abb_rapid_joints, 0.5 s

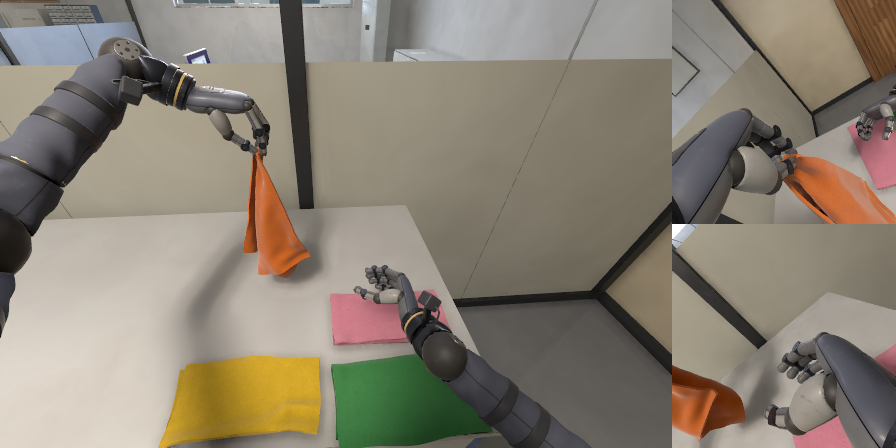R joints 12 34 -39 117 -14 -34 130, 546 -67 950, 49 84 -24, 87 -50 0, 42, tips 15 18 125, 21 75 125, 4 75 126, -12 76 121, -27 78 109. L joints 93 35 -62 57 121 -80 -50, 642 156 1226, 8 -34 -94, -21 91 -35, 0, tips 19 -45 122, 24 -58 126, 4 -53 123, -12 -50 122, -28 -52 110. Torso joints 712. Base. Head 0 38. Camera 137 0 1436, 79 0 -62, 0 -100 0
T_ROB_R: MoveAbsJ [11.7,34.0,-39.2,116.5,-14.4,-33.5,130.3], vmax, fine, tool0;
T_ROB_R: g_MoveTo 42.1;
T_ROB_R: Set_thumb [14.7,18.2,124.6];
T_ROB_R: Set_index [20.8,75.3,125.4];
T_ROB_R: Set_middle [3.7,75.3,125.5];
T_ROB_R: Set_ring [-12.5,75.6,121.3];
T_ROB_R: Set_little [-27.3,77.7,109.5];
T_ROB_L: MoveAbsJ [93.3,34.7,-61.8,57.5,121.3,-80.5,-49.7], vmax, fine, tool0;
T_ROB_L: g_MoveTo 0.0;
T_ROB_L: Set_thumb [19.0,-45.5,121.6];
T_ROB_L: Set_index [24.4,-58.1,126.3];
T_ROB_L: Set_middle [4.4,-52.6,123.4];
T_ROB_L: Set_ring [-12.5,-50.0,121.5];
T_ROB_L: Set_little [-27.6,-52.1,109.6];
Set_torso [712.0];
Set_base [0.0,0.0,0.0];
Set_head [0.1,38.0];

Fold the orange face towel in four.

T_ROB_R: MoveAbsJ [18.1,37.9,-43.1,110.5,-6.3,-23.9,128.8], vmax, fine, tool0;
T_ROB_R: g_MoveTo 42.0;
T_ROB_R: Set_thumb [14.7,17.9,124.6];
T_ROB_R: Set_index [20.8,75.2,125.4];
T_ROB_R: Set_ring [-12.5,75.5,121.3];
T_ROB_R: Set_little [-27.3,77.6,109.5];
T_ROB_L: MoveAbsJ [93.2,27.9,-60.6,45.2,123.4,-91.1,-62.7], vmax, fine, tool0;
T_ROB_L: Set_thumb [19.4,-68.1,109.4];
T_ROB_L: Set_index [19.7,-37.8,117.6];
T_ROB_L: Set_middle [4.1,-48.7,121.4];
T_ROB_L: Set_ring [-12.5,-50.9,121.5];
Set_head [0.1,38.1];
